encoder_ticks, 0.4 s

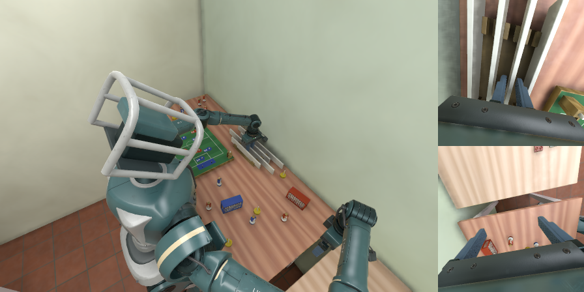R joints 119 65 -118 94 -78 87 -66, 461 -389 209, 0 0 -100, -100 -3 0, 110. L joints 82 18 -101 39 95 -76 -67, 626 216 37, 0 0 -100, -100 -2 0, 20. Torso joints 388. Base. Camera 10 -395 925, 38 59 -72, 85 -53 1
3398,2790,706,3121,1156,3043,1301,110,2979,2247,903,2489,3135,1186,1281,20,388,0,0,2048

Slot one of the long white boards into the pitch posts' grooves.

3398,2790,706,3120,1156,3043,1301,110,2979,2247,903,2489,3134,1186,1281,2,388,0,0,2048
